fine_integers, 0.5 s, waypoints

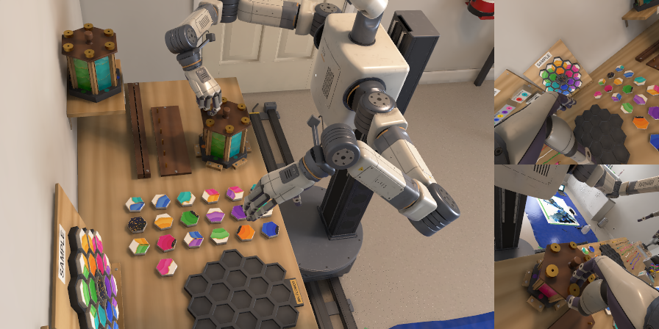R 492 5 164, -1 0 -100, -58 82 0, 22, tips 15 28 125, 24 64 126, 6 64 125, -10 40 66, -21 39 59. L 429 499 308, 0 0 -100, -100 0 0, 96, tips 15 12 123, 21 -106 124, 4 -106 125, -13 -107 122, -28 -104 102. Base. Camera 723 1140 1197, -22 -64 -74, -97 21 11
49226,498,16352,9531,-29880,-38,2160,1464,2764,12486,2388,6428,12588,626,6420,12542,-963,4012,6612,-2118,3917,5943,42922,49887,30778,22206,-22218,0,9600,1509,1204,12307,2107,-10567,12423,401,-10620,12530,-1250,-10690,12154,-2810,-10438,10222,0,0,0

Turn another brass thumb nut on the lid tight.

49305,529,16262,8987,-30055,-11,148,1825,5858,11293,2143,4755,12020,531,4936,11906,-1003,4008,6332,-2119,3917,5743,42841,49919,30800,22207,-22216,0,9600,1509,1204,12307,2107,-10567,12423,401,-10620,12530,-1251,-10691,12154,-2810,-10438,10221,0,0,2
